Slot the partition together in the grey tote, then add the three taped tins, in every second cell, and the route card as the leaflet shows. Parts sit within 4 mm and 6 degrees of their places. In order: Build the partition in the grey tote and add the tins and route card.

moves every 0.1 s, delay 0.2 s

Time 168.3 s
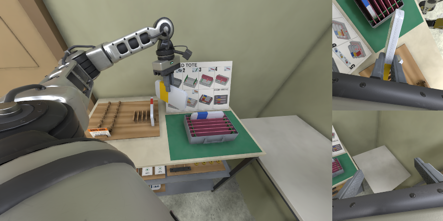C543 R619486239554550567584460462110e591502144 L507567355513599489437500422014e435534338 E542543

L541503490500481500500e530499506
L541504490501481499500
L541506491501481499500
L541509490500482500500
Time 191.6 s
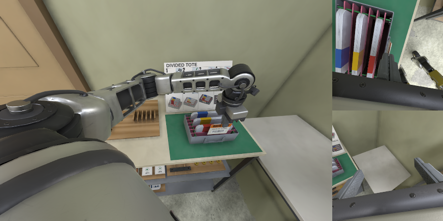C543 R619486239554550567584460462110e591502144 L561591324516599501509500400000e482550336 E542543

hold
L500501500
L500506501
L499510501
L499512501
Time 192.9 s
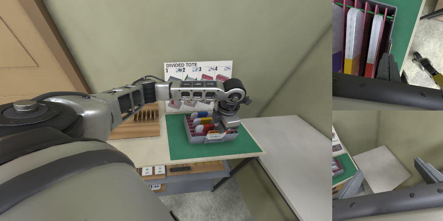C543 R619486239554550568584460462110e591502144 L561602325516599501509500400000e481555335 E542543

L500508500
L500505500
hold
hold
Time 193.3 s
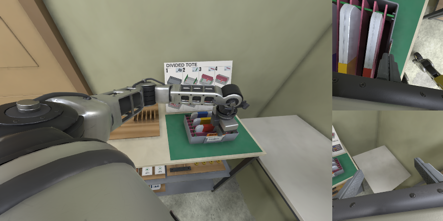C543 R619486239554550568584460462110e591502144 L561607325516599501509500400000e481557334 E542543

L500500500500500500513
hold
hold
hold
hold
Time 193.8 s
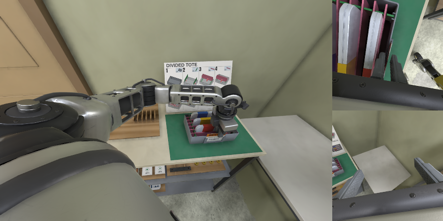C543 R619486239554550568584460462110e591502144 L561607325517599501509500400013e481557334 E542543

hold
L500492500
L500482500
L500473500
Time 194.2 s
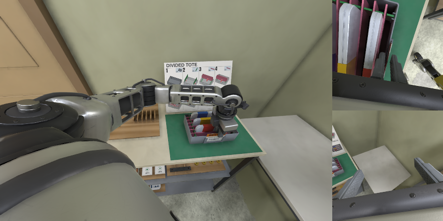C543 R619486239554550568584460462110e591502144 L561607325516599501509500400013e481557334 E542543

L499468499499500500540
L497461495499500500540
L493456490500500500540
L489458483500500500517
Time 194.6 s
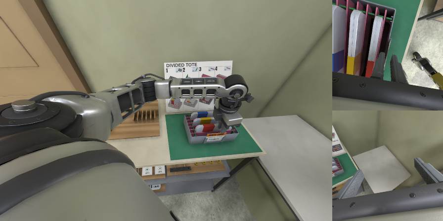C543 R619486239554550568584460462110e591502144 L561596325517599501509499400028e481553336 E542543

L486464478
L487474481
L491483487e499489502
L496493494e498491502
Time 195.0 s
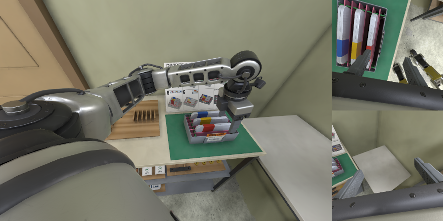C543 R619486239554550568584460462110e591502144 L557579318517599501509499400070e481546338 E542543

L499498498
hold
hold
hold
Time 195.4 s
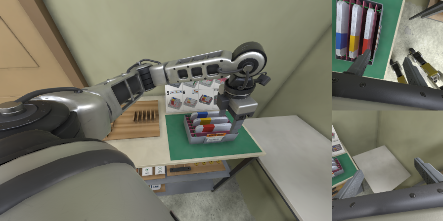C543 R619486239554550567584460462110e591502144 L554575315517599501509499400070e481543339 E542543

hold
hold
hold
hold
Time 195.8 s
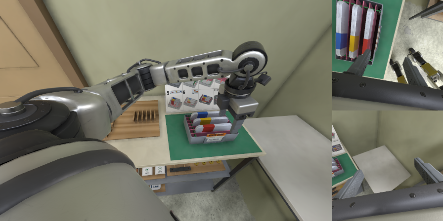C543 R619486239554550568584460462110e591502144 L554575315517599501509499400070e481543339 E542543

hold
hold
hold
hold
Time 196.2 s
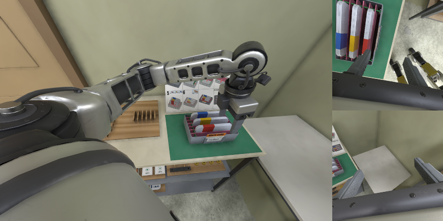C543 R619486239554550568584460462110e591502144 L554575315517599501509499400070e481543338 E542543

done
